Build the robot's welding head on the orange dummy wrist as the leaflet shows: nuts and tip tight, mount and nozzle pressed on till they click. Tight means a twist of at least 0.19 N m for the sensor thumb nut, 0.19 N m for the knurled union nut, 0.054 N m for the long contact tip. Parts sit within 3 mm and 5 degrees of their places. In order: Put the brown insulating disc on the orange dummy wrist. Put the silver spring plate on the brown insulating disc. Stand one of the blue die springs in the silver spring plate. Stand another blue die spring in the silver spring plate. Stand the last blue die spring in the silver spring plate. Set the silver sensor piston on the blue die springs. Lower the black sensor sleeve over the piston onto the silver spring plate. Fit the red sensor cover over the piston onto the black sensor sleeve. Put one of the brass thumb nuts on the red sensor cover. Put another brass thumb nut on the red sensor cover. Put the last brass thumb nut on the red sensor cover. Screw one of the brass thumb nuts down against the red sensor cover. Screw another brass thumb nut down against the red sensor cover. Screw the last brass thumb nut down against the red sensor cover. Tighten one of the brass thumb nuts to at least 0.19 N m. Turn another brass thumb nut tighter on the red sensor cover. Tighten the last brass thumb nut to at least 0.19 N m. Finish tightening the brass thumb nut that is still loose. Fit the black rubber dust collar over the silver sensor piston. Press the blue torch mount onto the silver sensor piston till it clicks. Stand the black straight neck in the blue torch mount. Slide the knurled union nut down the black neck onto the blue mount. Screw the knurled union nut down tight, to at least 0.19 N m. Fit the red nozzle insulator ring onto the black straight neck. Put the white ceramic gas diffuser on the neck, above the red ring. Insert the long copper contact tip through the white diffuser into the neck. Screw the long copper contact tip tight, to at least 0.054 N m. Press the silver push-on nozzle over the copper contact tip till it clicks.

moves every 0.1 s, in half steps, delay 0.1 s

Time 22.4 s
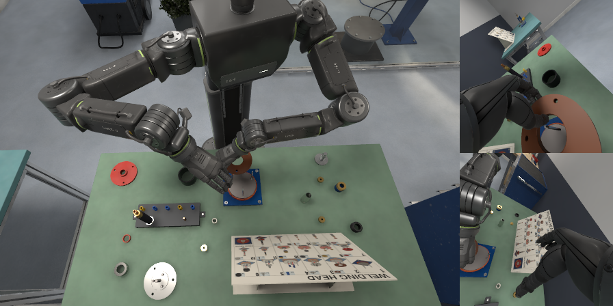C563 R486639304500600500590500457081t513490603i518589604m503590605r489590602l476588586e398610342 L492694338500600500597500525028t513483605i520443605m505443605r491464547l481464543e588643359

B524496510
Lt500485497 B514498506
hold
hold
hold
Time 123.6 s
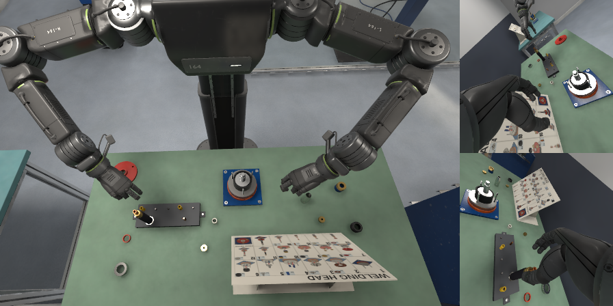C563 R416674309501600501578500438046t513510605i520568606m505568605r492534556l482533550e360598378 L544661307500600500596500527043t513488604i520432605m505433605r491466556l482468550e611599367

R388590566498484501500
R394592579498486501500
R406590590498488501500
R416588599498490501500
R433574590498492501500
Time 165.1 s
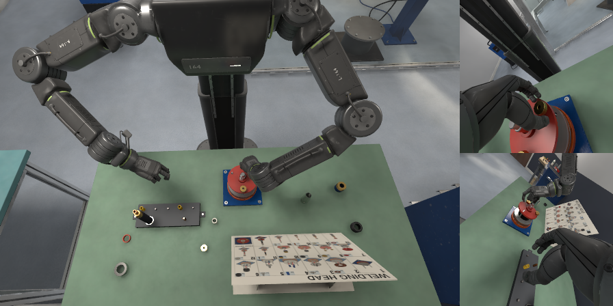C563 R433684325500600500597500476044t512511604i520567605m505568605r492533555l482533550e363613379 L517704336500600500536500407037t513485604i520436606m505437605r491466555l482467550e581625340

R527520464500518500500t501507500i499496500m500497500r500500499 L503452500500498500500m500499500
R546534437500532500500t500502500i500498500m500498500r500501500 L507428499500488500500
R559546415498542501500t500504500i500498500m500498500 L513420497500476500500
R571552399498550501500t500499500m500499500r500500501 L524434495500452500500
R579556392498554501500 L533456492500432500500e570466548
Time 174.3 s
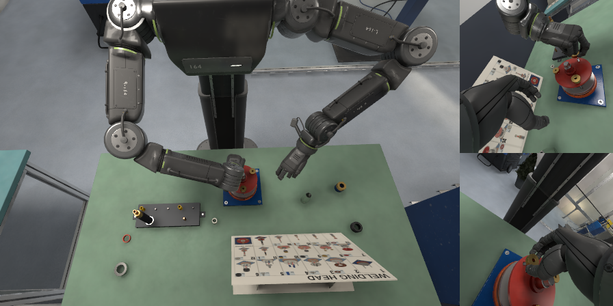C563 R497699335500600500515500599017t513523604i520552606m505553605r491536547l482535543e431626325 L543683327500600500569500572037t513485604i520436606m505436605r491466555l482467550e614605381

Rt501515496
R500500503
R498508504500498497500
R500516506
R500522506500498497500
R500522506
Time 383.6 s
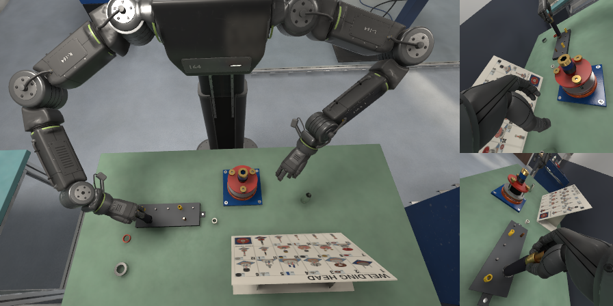C563 R415694295500600500598500478014t513525605i520552605m505552606r492536548l482535543e372613357 L543684327500600500569500572046t513490605i520431606m506431606r491466555l482467550e614607383

R507442505e487470506
R530434514e487470506
R569430528e488468505
R606432543e495472497
R628434553e501476489
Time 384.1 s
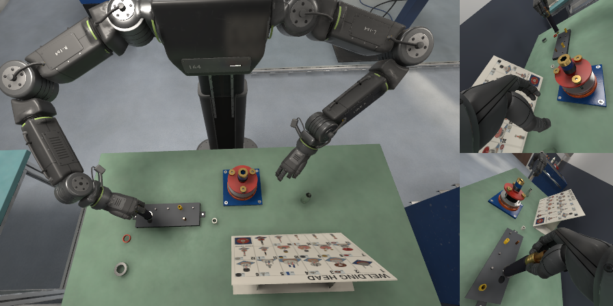C563 R421683297499600500598501478014t513525605i521552605m506552606r492536547l482535543e369607358 L543684327500600500569500572046t513490605i520431606m506431606r491466555l482467550e614607383

R639436557e510480475
R643438559e518488466
R645440560502500499500e527494455
R646440562e537496445
R646440562
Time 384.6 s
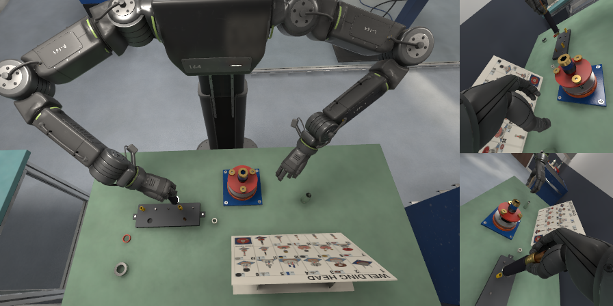C563 R449672307499600501598501478014t513525605i521552605m506552606r492536547l482535543e370603354 L543684327500600500569500572046t513490605i520431606m506431606r491466555l482467550e614607383

R645440560500502500500
R645440560
R645438560
R645440560
R645440560502502499500e613504413
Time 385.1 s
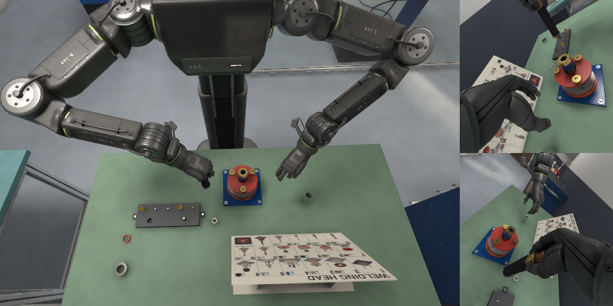C563 R478660318498600501598502478014t513525605i521552605m506552606r492536547l482535543e382604340 L543684327500600500569500572046t513490605i520431606m506431606r491466555l482467550e614607383

R642444560e627500417
R640452558e637502426
R615478551e619512448
R575514535e580524473
R535532520e540526492
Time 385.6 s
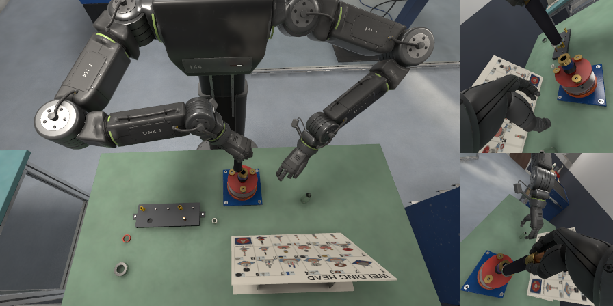C563 R505652328498600502597503477014t513525605i521552605m506552606r492536547l482535543e406605324 L544684327500600500569500572046t513490605i520431606m506431606r491466555l482467550e614607383

hold
R498514504t502521493
R497504503
hold
hold
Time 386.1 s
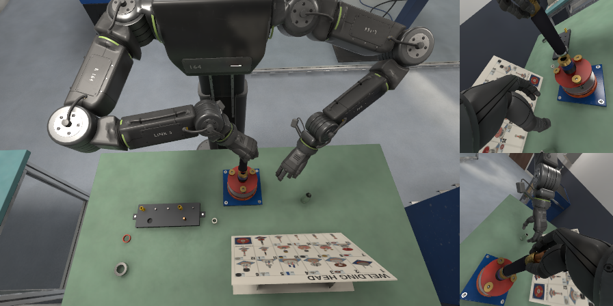C563 R507657330498600501597502477014t513525605i521552605m506552606r492536547l482535543e411609323 L543684327500600500569500572046t513490605i520431606m506431606r491466555l482467550e614607383

hold
hold
hold
R494498502 L497498503
R494498502
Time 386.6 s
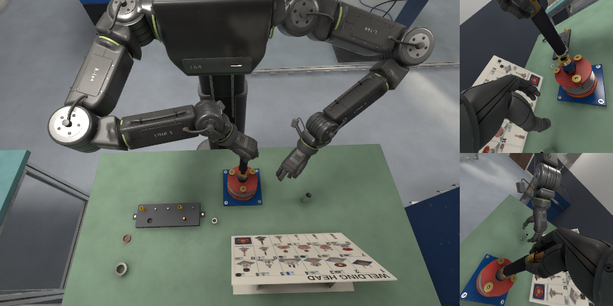C563 R507657330498600501597502477014t513525605i521552605m506552606r492536547l482535543e411609323 L544684327500600500569500572046t513490605i520431606m506431606r491466555l482467550e615607383

hold
hold
hold
hold
hold
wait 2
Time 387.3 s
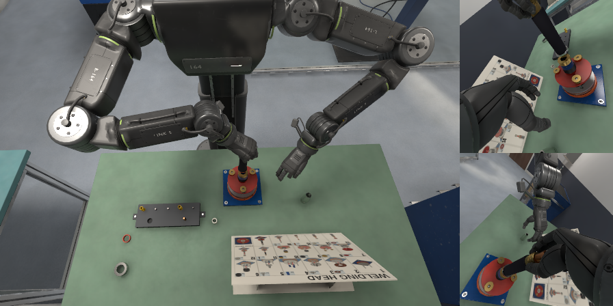C563 R507657330498600501597502477014t513525605i521552605m506552606r492536547l482535543e411609323 L544684327500600500569500572046t513490605i520431606m506431606r491466555l482467550e615607383

hold
R498498501496498498500
R500502503493496498500
R498506504492496497500
R498510504493496498500
R498512504
R497514503
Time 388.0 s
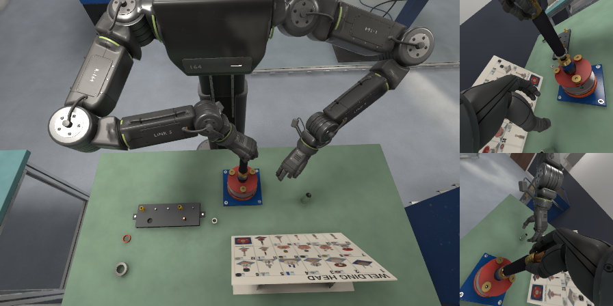C563 R507658330499600498598500479014t513525605i521552605m506552606r492536547l482535543e410610323 L544684327500600500569500572046t513490605i520431606m506431606r491466555l482467550e615607383

hold
hold
hold
hold
R498506501
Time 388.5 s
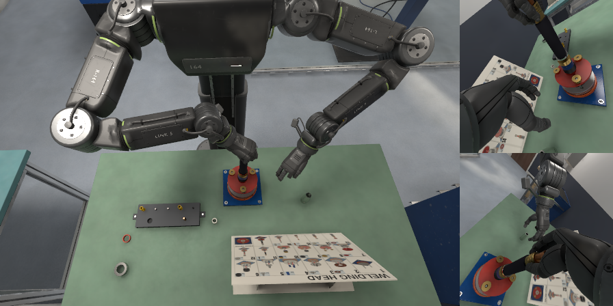C563 R507660330499600497598500480014t513525605i521552605m506552606r492536547l482535543e410611324 L544684327500600500569500572046t513490605i520431606m506431606r491466555l482467550e615607383

R498514501
R498514504
hold
hold
R498498501
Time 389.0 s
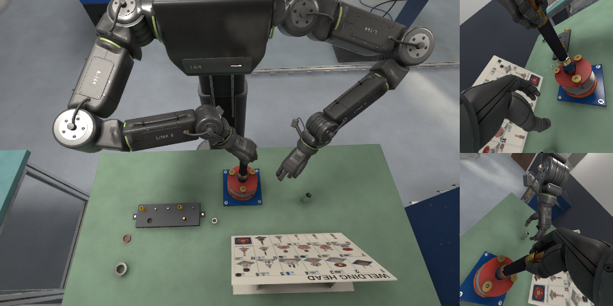C563 R507662330500600497598500480014t513525605i521552605m506552606r492536547l482535543e410612324 L544684327500600500569500572046t513490605i520431606m506431606r491466555l482467550e615607383

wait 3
R497498503
R497500503t501511497i499495499m499494498
Rt500499500i500499500m500499500
Ri500501500m500501500
Rt500499500i500502500m500502500
Rt500499500i500503500m500503500
Rt500498500i500503500m500503500
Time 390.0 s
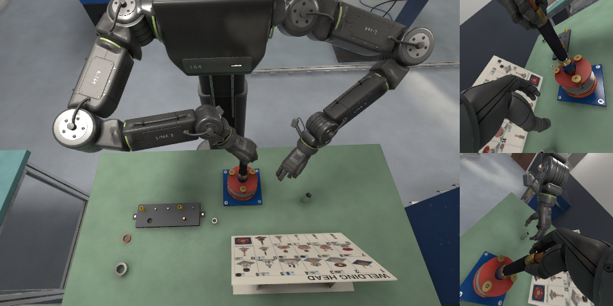C563 R507662330499600497598500480019t513523605i521554605m506554606r492536547l482535543e410612324 L544684327500600500569500572046t513490605i520431606m506431606r491466555l482467550e615607383

Rt500493499i500508500m500508499r500500501l500498502
Rt500491499i500509500m500509499r500498505l500499502
Rt499494500i499507500r500499504l501498505
Rl500500503
Rr500500502l500500502
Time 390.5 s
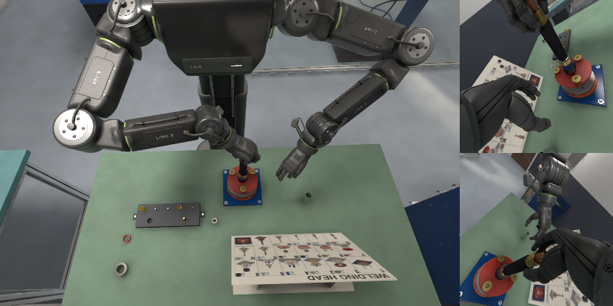C563 R507662330499600497598500480037t513515605i520564605m506564605r492535551l482533546e410613324 L544684327500600500569500572046t513490605i520431606m506431606r491466555l482467550e614607383

Rl500500501
Rr500500502l500500501
Rl500500501
Rr500500502l500500501
hold
Rr500499502l501499502
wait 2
R497476503
R498452504t500498500i500502500m500502500
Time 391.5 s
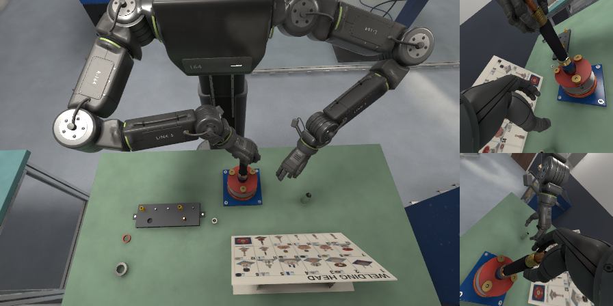C563 R507662330499600497598500480037t512515605i520564605m506564605r492534556l482533550e410613324 L544684327500600500569500572046t513490605i520431606m506431606r491466555l482467550e615607383

R498428504t500492500i500508500m500507500
R494418505500502500500t500489500i500511500m500511500
R470428499503514500500
R438450493506530498500e439472518
R402488484510548496500e405494543
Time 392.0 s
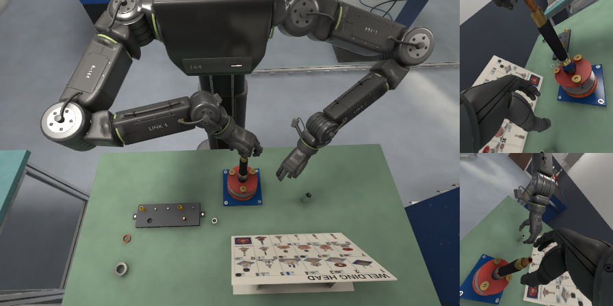C563 R505649330499600498597500476058t512504605i520575605m506575606r492534556l482533550e410606323 L544684327500600500569500572046t513490605i520431606m506431606r491466555l482467550e614607383

R375524478513562494500e380516569
R360548476515570493500e369530593
R354560475513574491500e367530610
R351564475513574491500e376522623
R350566476512576490500e386508631
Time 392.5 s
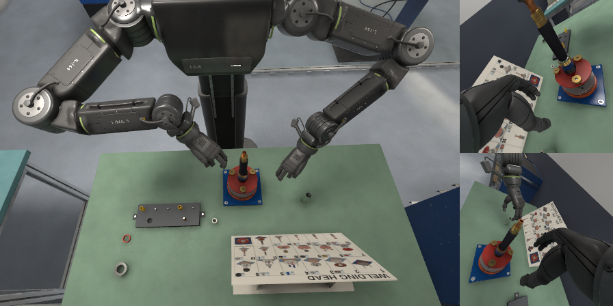C563 R481655325506600505578499437060t512503605i520575605m506576605r492534556l482532550e387608336 L543684327500600500569500572046t513490605i520431606m506431606r491466555l482467550e614607383

R350566476511576488500
R350566476509576489500
R348566478508574488500
R350566479507574486500
R350566479504574486500
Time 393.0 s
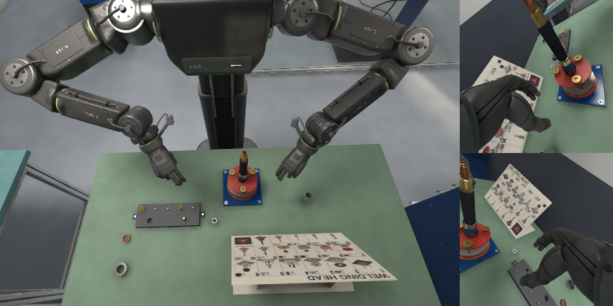C563 R452668320518598507536500407060t512503605i520575605m506576605r492534556l482532550e367608362 L543684327500600500569500572046t513490605i520431606m506431606r491466555l482467550e614607383

R350566479503576485500
R351566478501576486500
R351566478498574486500
R353566479498574486500
R353564479495574485500
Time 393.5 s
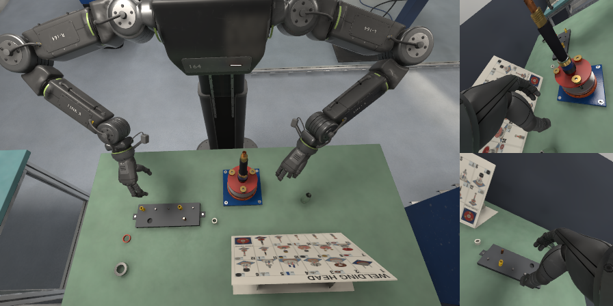C563 R423681315530595496486500401060t512503605i520575605m506576605r492534556l482532550e361603379 L543684327500600500569500572046t513490605i520431606m506431606r491466555l482467550e614607383

R353564479493576485500
R353564479491576487500
R355566480491576487500
R355566480490576488500
R357566478488576489500e510534481
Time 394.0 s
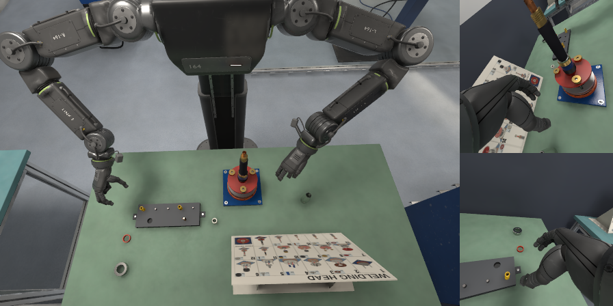C563 R394694310532591475439500421060t512503605i520575605m506576605r492534556l482532550e360603383 L543684327500600500569500572046t513490605i520431606m506431606r491466555l482467550e614607383

R358566480487576491500e513540475
R358564477485578492500
R360564479485576495500
R367562478486574496500e526566478
R375558478485570497500e532580485
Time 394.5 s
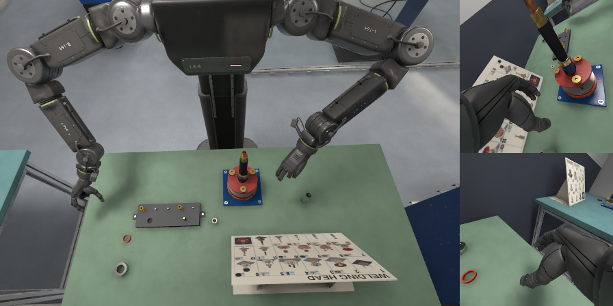C563 R365707305520586453408500461060t512503605i520575605m506576605r492534556l482533550e362610379 L543683327500600500569500572046t513490605i520431606m506431606r491466555l482467550e614607383

R392552482487562498500e533580490
R411544489489552499500e535572491
R441530496493536501500e526550493
hold
hold
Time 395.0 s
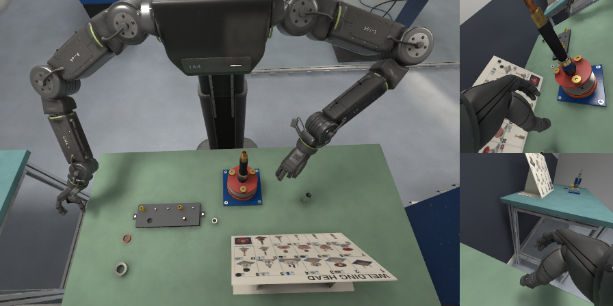C563 R345716302503582443400500495060t512503605i520575605m506576605r492534556l482533550e368624377 L543683327500600500569500572046t513490605i520431606m506431606r491466555l482467550e614607383

hold
R501500502500502500500
hold
hold
R503498500 B500500501
B500500509
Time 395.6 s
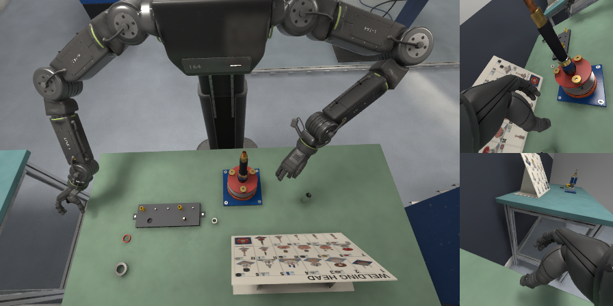C563 R344716302501582443400500498060t512503605i520575605m506576605r492534556l482533550e369625376 L543684327500600500569500572046t513490605i520431606m506431606r491466555l482467550e614607383

B501500524
B502501541
B503501554
B503501563
R501498502 B503501566
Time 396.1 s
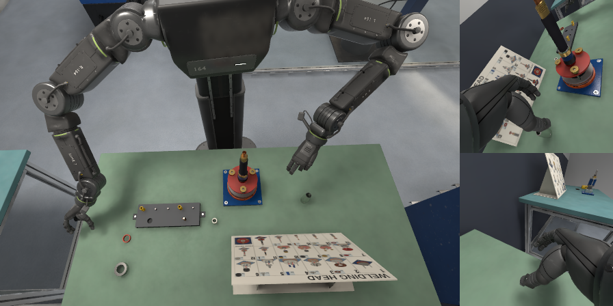C563 R361716282509582443401500484060t512503605i520575605m506576605r492534556l482533550e374625362 L555684335500600500559500581046t513490605i520431606m506431606r491466555l482467550e617607397

B503501564
B502500557
B501500545
B501501530
hold
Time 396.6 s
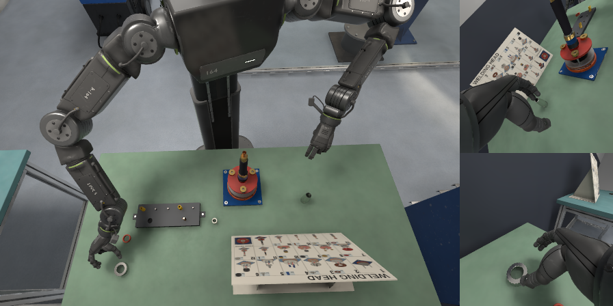C563 R391716257520582446407500464060t512503605i520575605m506576605r492534556l482533550e388625337 L570684349500600500541500591046t513490605i520431606m506431606r491466555l482467550e618607425

hold
hold
hold
hold
hold
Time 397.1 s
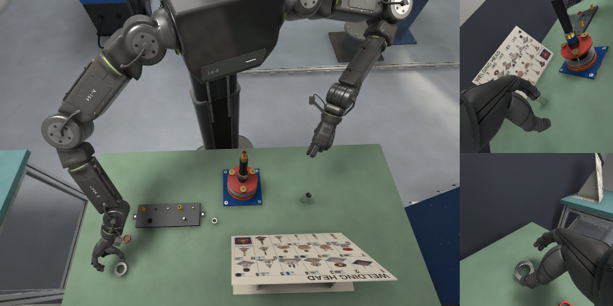C563 R393716256521582447407500463060t512503605i520575605m506576605r492534556l482533550e390625335 L570683350500600500540500592046t513490605i520431606m506431606r491466555l482467550e618607427

hold
R498512507
R498524510
R501538502e523544512
R505542490e533556511
R506534489
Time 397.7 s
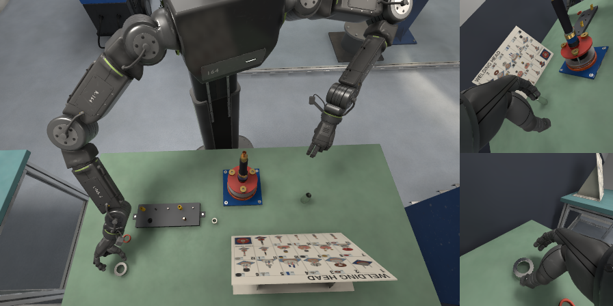C563 R393720257521582447407500463060t512503605i520575605m506576605r492534556l482533550e391628336 L570683350500600500540500592046t513490605i520431606m506431606r491466555l482467550e618607427

hold
hold
hold
hold
hold
hold
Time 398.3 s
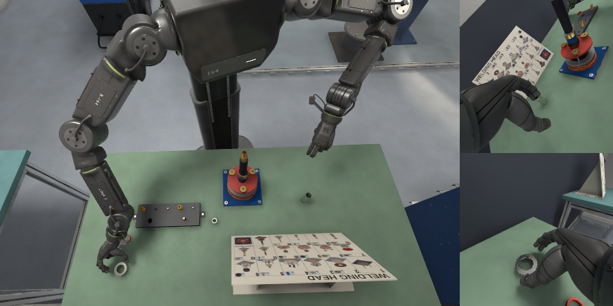C563 R394724255521582447407500463060t512503605i520575605m506576605r492534556l482533550e395634337 L570684350500600500540500592046t513490605i520431606m506431606r491466555l482467550e618607427

hold
R503498500
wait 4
R503514497
R505528490e535536501
R507536486e547546499
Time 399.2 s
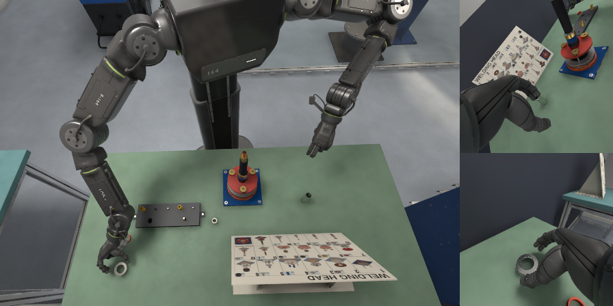C563 R394724255521582447407500463060t512503605i520575605m506576605r492534556l482533550e396635337 L570684350500600500540500592046t513490605i520431606m506431606r491466555l482467550e618607427

R507534486e548544498
R505524490
hold
hold
Ri500498500m499497500
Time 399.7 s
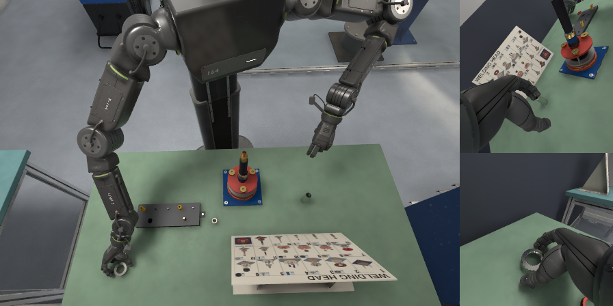C563 R395730252521582447407500463060t512503605i520575605m506575605r492534556l482533550e403641336 L571684350500600500540500592046t513490605i520431606m506431606r491466555l482467550e618607427

Rt500503500i500495500m499495500
hold
Ri500495500m499495500
Rt500502500i500495500m500495500
Rt500503500i500495500m500495500
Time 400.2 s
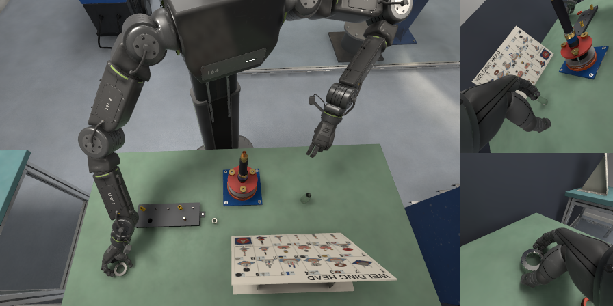C563 R395730252521582447407500463053t512506605i520570605m506572605r492534556l482533550e404642336 L571684350500600500540500592046t513490605i520431606m506431606r491466555l482467550e618607427

Ri500495500m500495500
R500500503t500503500i500495500m499495500
Rt500503500i500500499m499495500
Rt500503500i500501500m499495500
Rt500499500i500502500m499495500
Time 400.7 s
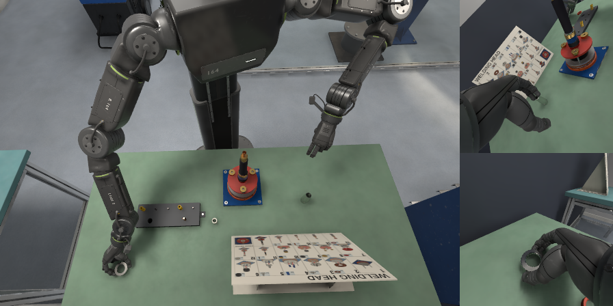C563 R395730252521582447407500463044t513509605i520564605m506567605r492534556l482533550e403642336 L570684350500600500540500592046t513490605i520431606m506431606r491466555l482467550e618607427

Rm500495500
Rt500503500i500498500m500498500
Rt501510499i500495500m499496499r500500498l500500498
Rt501516498i499492499m499494498
Rm499493498r500500497l501500498
Rt501516498i499491499m499490498l501500498
Rr500500498
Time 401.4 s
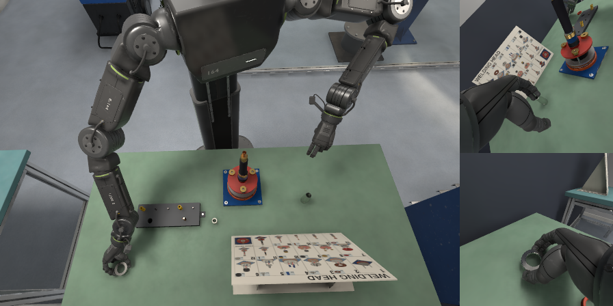C563 R395730252521582447407500463040t513512605i520563605m505564605r492534553l483533548e403642336 L571684350500600500540500592046t513490605i520431606m506431606r491466555l482467550e618607427

Rr500500498l500500498
Rr500500498l500500498
hold
Rt500516497m500491498r500500498l500500498
hold
R501498502
R501484502t501516498r500501498l500501499
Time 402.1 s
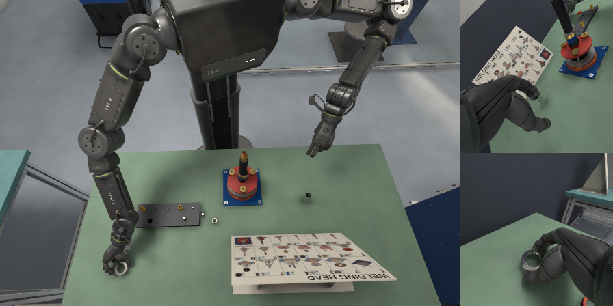C563 R395730252521582447407500463039t512511604i520562606m506564605r492533549l482533544e403642336 L571684350500600500540500592046t513490605i520431606m506431606r491466555l482467550e618607427

R501464502e469482513
R500442503500498500500t501511499i500495499m499493499e452474523
R507428505500494500500r499501499l500501499e445470532
R538416507500478500500t502513498m500493498e440460531
R576412511500460500500t502515498i499494499m500492498e439448524
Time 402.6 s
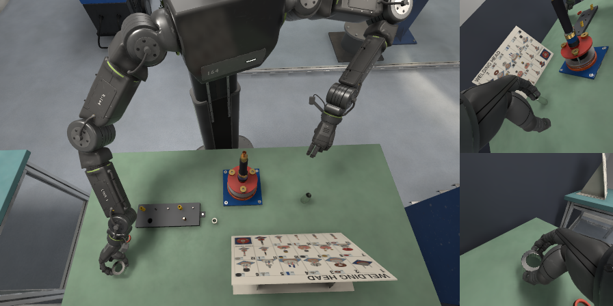C563 R396722253522582447408500462040t512511605i520562605m505564606r492535547l482534543e397638339 L570684350500600500540500592046t513490605i520431606m506431606r491466555l482467550e618607427

R608412515499444498500t502517497i499493498m500491497r500501499l500501500e444440514
R626416520499434498500e453438504
R637420524499428498500e464438495
R641422526500426500500i499493499
R641422526500426500500
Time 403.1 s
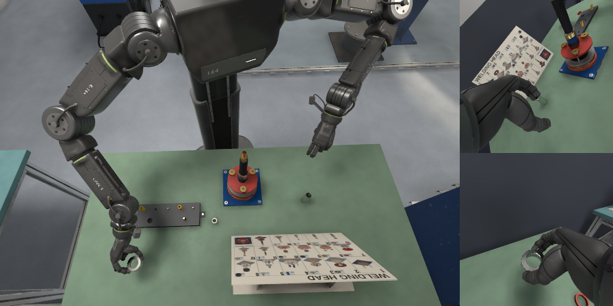C563 R418706256540582459429500430039t513511604i520562605m505563605r492536547l482535543e387627342 L570684350500600500540500592046t513490605i520431606m506431606r491466555l482467550e618607427

R641422526502424499500
R642422523500424497500
R641420526500424497500
R640420530500424497500
R636418538499424498500
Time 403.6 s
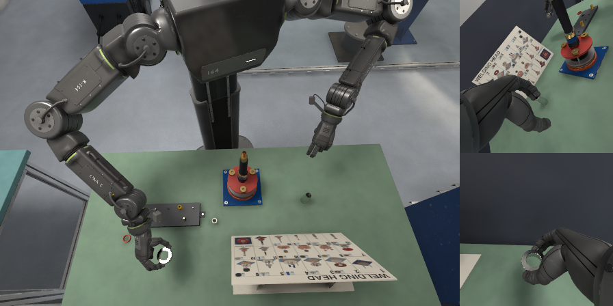C563 R447691261554582484471500404039t513511604i520562605m505563605r492536547l482535543e385618338 L570684350500600500540500592046t513490605i520431606m506431606r491466555l482467550e618607427

R630416552499422498500
R623414566499420498500t500516498
R612414580499420498500
R602416594500422497500
R593418607502422499500
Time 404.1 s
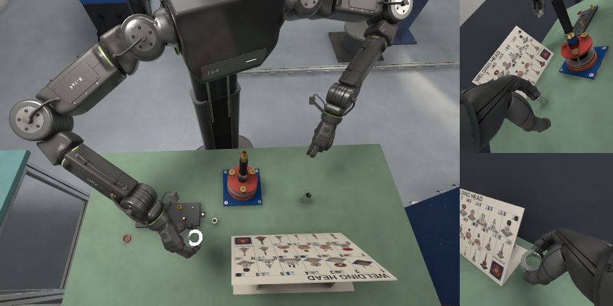C563 R472675273555583513523500403039t512511604i520562605m505563605r492536547l482535543e386610330 L571684350500600500540500592046t513490605i520431606m506431606r491466555l482467550e618607427

R585418617502424499500
R580420623502424499500
R577420626502424499500e517484474
R577420629502424499500e527490466
R576420627502424499500
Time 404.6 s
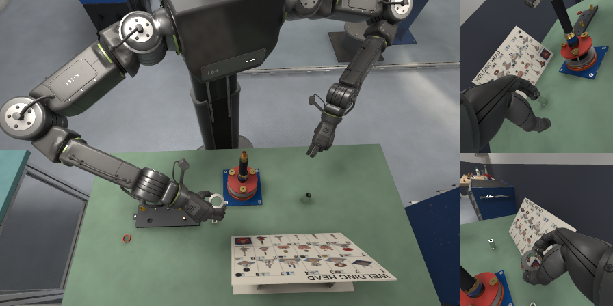C563 R488660296541583539567501426039t512511604i520562605m505563605r492536547l482535543e388604326 L570684350500600500540500592046t513490605i520431606m506431606r491466555l482467550e618607427

R576422627502424499500
R576424627502424499500
R576430627502426499500
R572444620500430500500
R550482589500450500500
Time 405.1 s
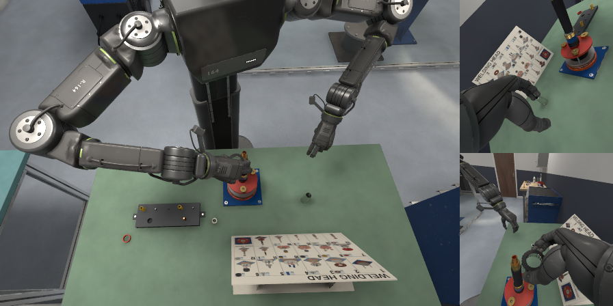C563 R503646321517582554595501468039t512511604i520562605m505563605r492536547l482535543e398604316 L571684350500600500540500592046t513490605i520431606m506431606r491466555l482467550e618607427

R529520552500470500500
R512530524
R502522509
R498510504
hold
